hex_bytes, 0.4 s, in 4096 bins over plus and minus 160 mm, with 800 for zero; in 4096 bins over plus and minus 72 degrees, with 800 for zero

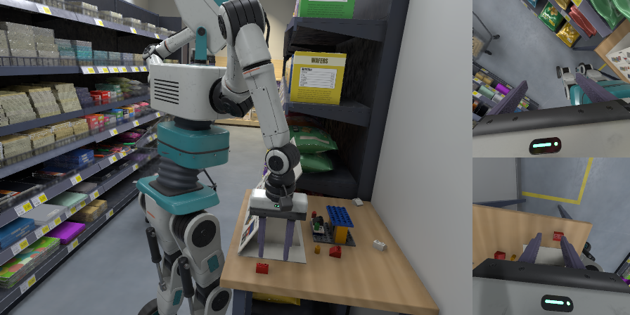R 118 449 686, 2 99 12, -99 1 14, 50. L -155 111 1494, 0 100 0, 65 0 -76, 128. Base. Camera 520, 2 29 96, 100 -5 0

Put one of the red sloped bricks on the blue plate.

75890A92C8007F07F19C0800800800800800800000800800800
